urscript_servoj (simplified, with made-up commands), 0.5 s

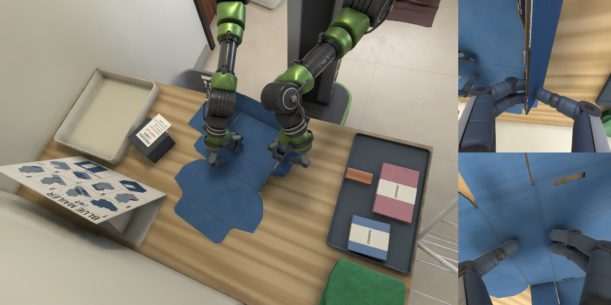R joints -16 15 61 -22 -41 -130, 596 -81 8, 2 17 -99, -95 31 3, 46, tips 0 -33 131, 12 30 132, -12 30 132. L joints -18 10 83 -36 -86 -75, 577 119 100, 25 -14 -96, 17 98 -10, 1, tips 0 8 126, 12 -9 129, -12 -11 130. Torso joints 761. Base. Camera 856 230 884, -28 -33 -90, -43 88 -19
right: servoj([-0.2751, 0.2650, 1.0612, -0.3756, -0.7120, -2.2768])
right: rq_move(163)
right: set_thumb([0.000, -0.033, 0.131])
right: set_index([0.012, 0.030, 0.132])
right: set_middle([-0.012, 0.030, 0.132])
left: servoj([-0.3181, 0.1804, 1.4466, -0.6360, -1.4923, -1.3028])
left: rq_move(254)
left: set_thumb([0.000, 0.008, 0.126])
left: set_index([0.012, -0.009, 0.129])
left: set_middle([-0.012, -0.011, 0.130])
set_torso([0.761])
set_base([0.000, 0.000, 0.0000])

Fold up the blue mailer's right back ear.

right: servoj([-0.2823, 0.2144, 1.2652, -0.3377, -0.8657, -2.3181])
right: rq_move(212)
right: set_thumb([0.000, -0.017, 0.125])
right: set_index([0.012, 0.018, 0.128])
right: set_middle([-0.012, 0.018, 0.128])
left: servoj([-0.3176, 0.1785, 1.5471, -0.6312, -1.5704, -1.3578])
left: rq_move(154)
left: set_thumb([0.000, 0.037, 0.135])
left: set_index([0.012, -0.036, 0.136])
left: set_middle([-0.012, -0.037, 0.138])
